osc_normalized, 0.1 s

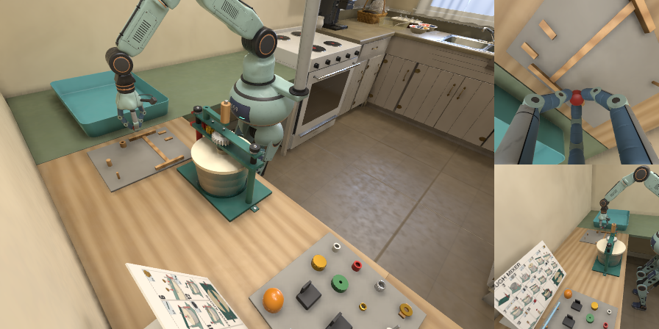R 551 -88 104, 0 0 -100, 95 31 0, 16, tips 0 -16 146, 14 8 146, -14 8 146. Base. Camera 828 817 661, -55 -53 -64, -74 67 7

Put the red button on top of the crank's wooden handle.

[-0.040, 0.105, 0.129, -0.007, 0.002, 0.064, 0.98, 0.000, 0.000, 0.000, 0.000, 0.000, 0.000, 0.000, 0.000, 0.000, 0.000, 0.000, 0.000]
